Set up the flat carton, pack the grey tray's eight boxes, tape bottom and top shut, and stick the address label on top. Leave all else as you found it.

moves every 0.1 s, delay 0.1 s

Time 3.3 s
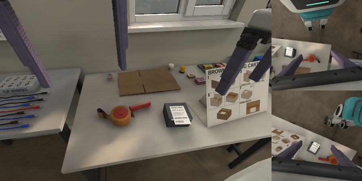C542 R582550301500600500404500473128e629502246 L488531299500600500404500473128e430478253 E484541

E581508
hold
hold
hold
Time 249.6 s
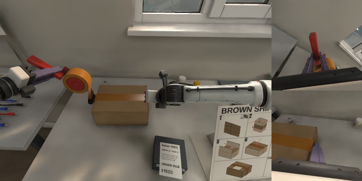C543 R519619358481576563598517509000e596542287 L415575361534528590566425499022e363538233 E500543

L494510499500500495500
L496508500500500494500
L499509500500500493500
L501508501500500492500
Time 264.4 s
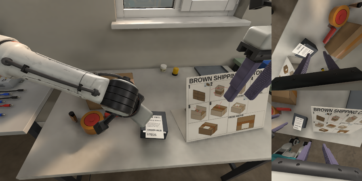C543 R570559304500600499600500510050e624511256 L502599322521582554435471570058e418516292 E500543

L502505495514527502500e478505494
L502507494515526502500e479507494
L503508491516526502500
L503509486517525502500
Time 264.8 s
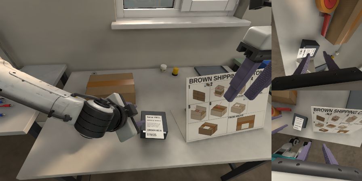C543 R570559304500600499600500510050e624511256 L503601319540571558464454581058e409520289 E500543

L504510482518524502500
L504512477519524501500
Re500499500 L505511473518522500500e474539488
L504509476514517500500e477540485
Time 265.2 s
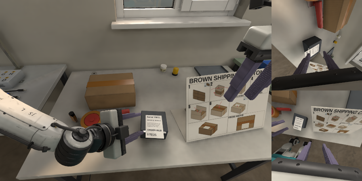C543 R570559304500600499600500510050e624511256 L505607309562555556497430571058e399534286 E500543

L503506482510511500500e482530487
L502503491505506500500e490515492
hold
hold
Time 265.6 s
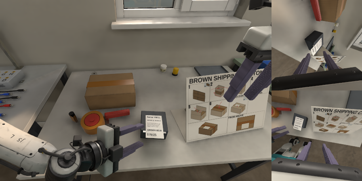C543 R570559304500600499600500510050e624511256 L506608304568550554505423564058e394542282 E500543

hold
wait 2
L499500501
hold
hold
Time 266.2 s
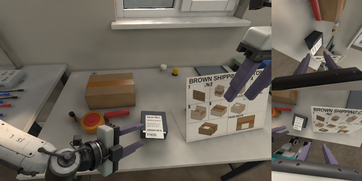C543 R570559304500600499600500510050e624511256 L506608304568550554505424564058e394542282 E500543

hold
L504505504
L509511508
L514516511
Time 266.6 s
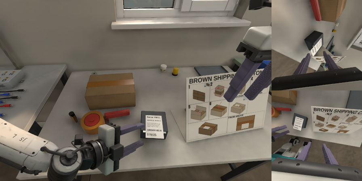C543 R570559304500600499600500510050e624511256 L508611306567550554505424564058e396544283 E500543

L517518513
L516516512
L513511510
L509507508e511504505
